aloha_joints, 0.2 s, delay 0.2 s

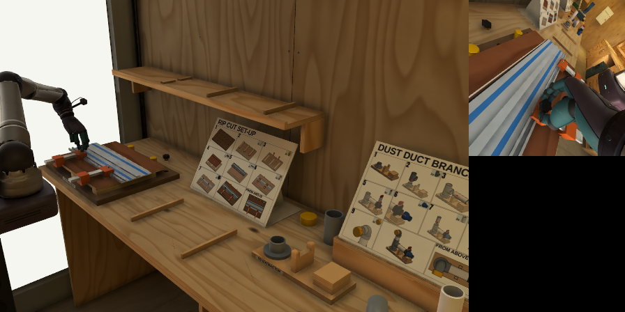R joints -71 61 -34 58 1 92 130, 439 387 101, 0 -1 -100, 9 -100 1, 25, tips 14 25 124, 24 65 125, 6 66 125, -10 41 61, -21 40 56. Torso joints 646. Base. Camera -327 -1466 811, 62 69 -37, 75 -67 -1
[-1.231, 1.058, -0.593, 1.015, 0.025, 1.610, 2.271, 0.26, 0.014, 0.025, 0.124, 0.024, 0.065, 0.125, 0.006, 0.066, 0.125, -0.010, 0.041, 0.061, -0.021, 0.040, 0.056, 0.646, 0.000, 0.000, 0.000]

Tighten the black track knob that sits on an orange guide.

[-1.225, 1.061, -0.590, 1.006, 0.030, 1.619, 2.272, 0.30, 0.014, 0.023, 0.124, 0.024, 0.067, 0.125, 0.006, 0.069, 0.125, -0.010, 0.041, 0.061, -0.021, 0.040, 0.056, 0.646, 0.000, 0.000, 0.000]
